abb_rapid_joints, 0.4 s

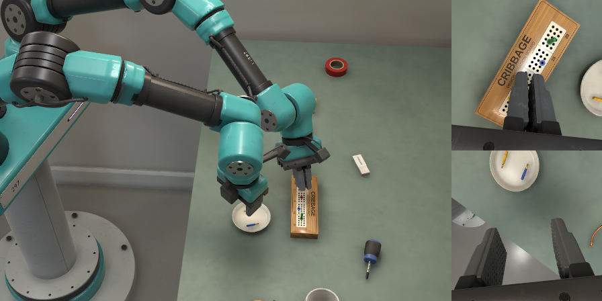R joints -14 51 71 -10 63 -49, 740 -114 165, -4 17 -98, 93 -36 -10, 50. L joints -13 61 67 -1 33 -40, 825 48 72, 32 -38 -87, -76 -64 0, 4. Camera 1067 -932 1297, -27 61 -74, 92 39 -1
T_ROB_R: MoveAbsJ [-13.8,51.2,70.7,-10.4,63.3,-49.0], vmax, fine, tool0;
T_ROB_R: g_MoveTo 50.2;
T_ROB_L: MoveAbsJ [-12.5,61.2,67.0,-0.9,32.7,-40.0], vmax, fine, tool0;
T_ROB_L: g_MoveTo 3.8;

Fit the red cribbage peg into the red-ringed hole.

T_ROB_L: MoveAbsJ [-12.9,62.4,65.6,-0.8,32.5,-39.8], vmax, fine, tool0;
T_ROB_L: g_MoveTo 0.0;
